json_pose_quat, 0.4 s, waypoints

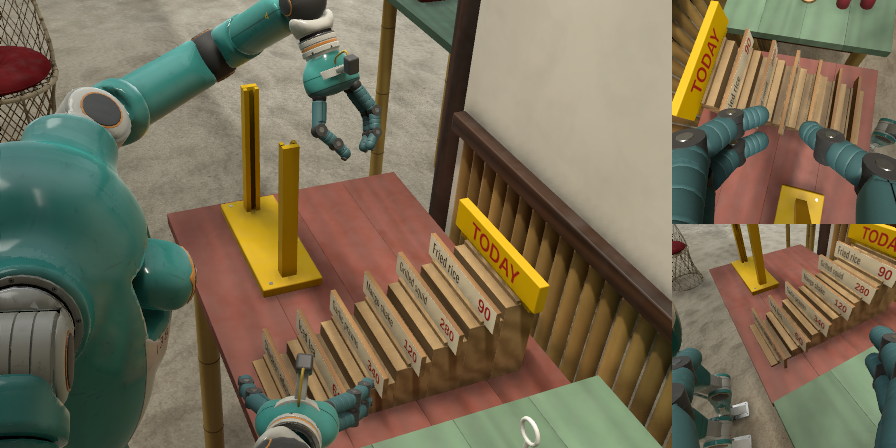R 334 -212 278, 18 87 -46, 98 -21 0, 126, tips 0 -75 146, 12 74 147, -12 74 147. L 448 191 379, 32 -49 -81, -90 -42 -10, 23, tips 0 21 145, 12 -20 147, -12 -20 147. Base. Camera 250 -885 1022, 13 80 -59, 99 -13 5
{"right": {"position": [0.334, -0.212, 0.278], "rotation": [0.327, -0.665, -0.537, -0.403], "gripper": 0.126, "thumb": [0.000, -0.075, 0.146], "index": [0.012, 0.074, 0.147], "middle": [-0.012, 0.074, 0.147]}, "left": {"position": [0.448, 0.191, 0.379], "rotation": [0.123, 0.795, -0.523, 0.280], "gripper": 0.023, "thumb": [0.000, 0.021, 0.145], "index": [0.012, -0.020, 0.147], "middle": [-0.012, -0.020, 0.147]}, "base": [0.000, 0.000, 0.000]}

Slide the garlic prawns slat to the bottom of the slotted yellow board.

{"left": {"position": [0.459, 0.082, 0.266], "rotation": [0.102, 0.802, -0.566, 0.163], "gripper": 0.024}}
